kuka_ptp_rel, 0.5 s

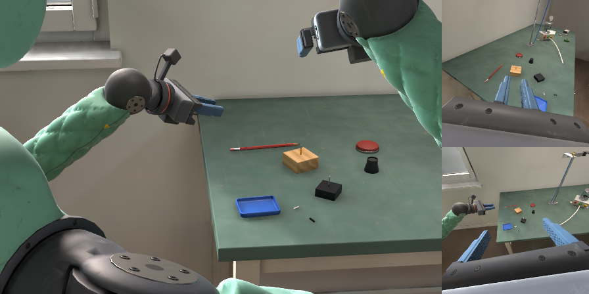R joints 64 46 -30 134 -115 84 25, 658 -151 468, 71 51 -49, 64 -75 15, 110. L joints 32 35 -22 116 -147 60 10, 863 222 203, 86 -34 -38, -41 -90 -13, 22. Torso joints 627. Camera -284 -576 798, 74 50 -44, 56 -83 0

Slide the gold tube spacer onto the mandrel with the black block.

R: PTP_REL {A1 0.04, A2 0.00, A3 0.01, A4 0.06, A5 0.01, A6 0.04, A7 0.05}
L: PTP_REL {A1 3.08, A2 -8.23, A3 -3.08, A4 -14.19, A5 -3.29, A6 -7.84, A7 -1.57}
